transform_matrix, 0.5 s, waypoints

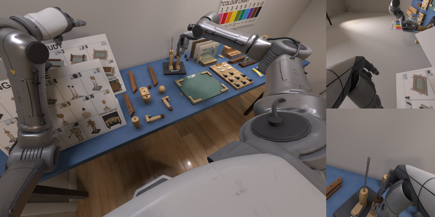R 744 -467 120, 6 34 -94, 99 -15 0, 10, tips 15 31 134, 17 67 136, 7 48 72, -11 45 64. L 734 45 319, 84 -10 -53, -16 89 -42, 74, tips 9 10 133, 17 -112 134, 7 -47 83, -10 -43 72. Base. Head -27 52. Camera 122 -36 508, 54 -28 -79, -45 -89 0
right matrix: 0.137 0.989 0.056 0.744 0.927 -0.148 0.344 -0.467 0.348 0.005 -0.937 0.120; gripper: 0.010; thumb: 0.015 0.031 0.134; index: 0.017 0.067 0.136; middle: 0.007 0.048 0.072; ring: -0.011 0.045 0.064
left matrix: -0.514 -0.157 0.843 0.734 -0.441 0.892 -0.103 0.045 -0.736 -0.425 -0.527 0.319; gripper: 0.074; thumb: 0.009 0.010 0.133; index: 0.017 -0.112 0.134; middle: 0.007 -0.047 0.083; ring: -0.010 -0.043 0.072
base: 0.000 0.000 0.000
head: -0.471 0.908

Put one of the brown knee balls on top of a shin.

right matrix: 0.137 0.989 0.056 0.743 0.927 -0.148 0.344 -0.468 0.348 0.005 -0.937 0.122; thumb: 0.015 0.030 0.134; index: 0.017 0.068 0.136; middle: 0.007 0.048 0.071; ring: -0.011 0.045 0.063
left matrix: -0.525 -0.220 0.822 0.741 -0.500 0.861 -0.089 0.067 -0.689 -0.458 -0.562 0.327; gripper: 0.058; thumb: 0.011 0.000 0.134; index: 0.017 -0.099 0.136; middle: 0.007 -0.047 0.080; ring: -0.010 -0.043 0.071
